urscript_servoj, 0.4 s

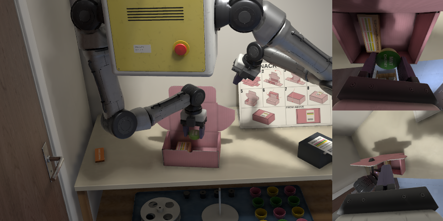R joints 3 54 -33 133 50 -62 54, 348 -200 328, 29 49 -82, 3 -87 -50, 0. L joints -9 -4 -43 97 -9 -94 33, 246 -36 134, 0 1 -100, -15 -99 -1, 54. Torso joints 652. Base. Camera -1151 -263 1028, 85 20 -48, 19 -98 -7
servoj([0.0529, 0.9395, -0.5727, 2.3156, 0.8697, -1.0853, 0.9457]) # right
rq_move(255) # right
servoj([-0.1490, -0.0731, -0.7556, 1.6894, -0.1606, -1.6371, 0.5841]) # left
rq_move(110) # left
set_torso([0.652])
set_base([0.000, 0.000, 0.0000])

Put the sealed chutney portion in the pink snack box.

servoj([0.0525, 0.9397, -0.5728, 2.3156, 0.8706, -1.0845, 0.9452]) # right
rq_move(254) # right
servoj([-0.0893, -0.1014, -0.8166, 1.5942, -0.1397, -1.6084, 0.4919]) # left
rq_move(121) # left
